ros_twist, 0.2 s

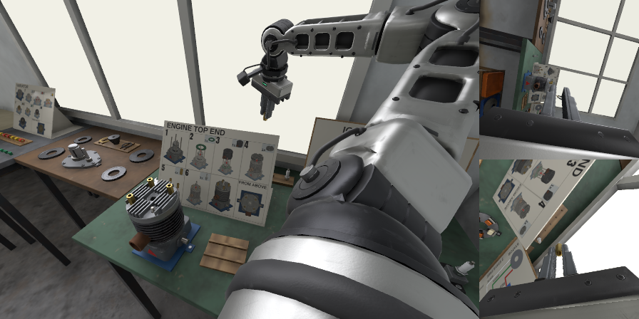R 289 -604 322, 18 -29 -94, 89 -36 28, 12. L 480 269 220, 35 -93 0, 0 0 100, 13. Base. Head -60 34. Camera 84 -77 526, 41 -72 -57, -87 -50 0

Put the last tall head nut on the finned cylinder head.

right_twist: {linear: {x: 0.083, y: 0.199, z: 0.061}, angular: {x: -0.63, y: -0.06, z: 1.13}}
right_gripper: {position: 0.008}
left_twist: {linear: {x: 0.000, y: 0.000, z: 0.000}, angular: {x: 0.00, y: 0.00, z: 0.00}}
left_gripper: {position: 0.013}
cmd_vel: {linear: {x: 0.000, y: 0.000}, angular: {z: 0.00}}
head: {pan: 0.00, tilt: 0.00}
